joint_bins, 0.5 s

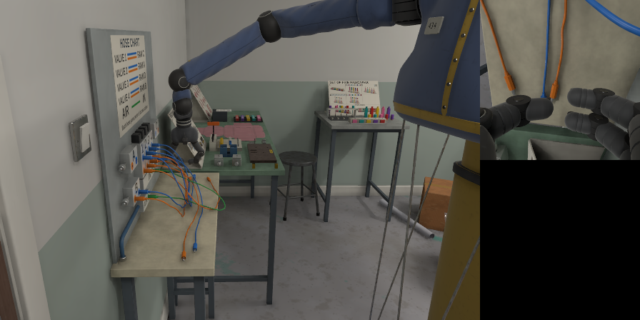R joints 81 61 -110 75 -66 -7 112, 741 -723 89, -4 -17 -98, 99 -12 -1, 13, tips 0 -19 159, 15 17 160, -15 17 160. Torso joints 911. Base. Camera 870 772 606, -22 -92 -32, -97 23 1

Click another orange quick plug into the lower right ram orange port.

106 122 139 107 136 130 142 23 128 128 128 128 128 128 128 128 128 128 128 128 128
